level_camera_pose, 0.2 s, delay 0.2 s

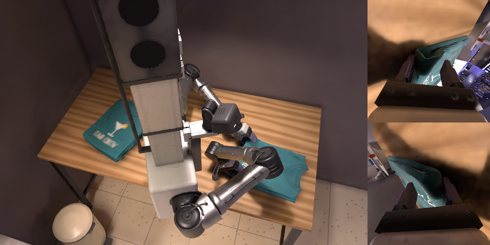R 174 1413 763, 64 71 -28, -65 70 29, 58. L 259 1413 950, 64 71 -28, 65 -70 -29, 58. Base. Camera 1450, -5 79 61, 100 6 0
R544853441564571472435570529058 L565853487564571472565430471058 B500500500

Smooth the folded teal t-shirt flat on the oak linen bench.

R545854440565571472435571529058 L565854487564571471565429471058
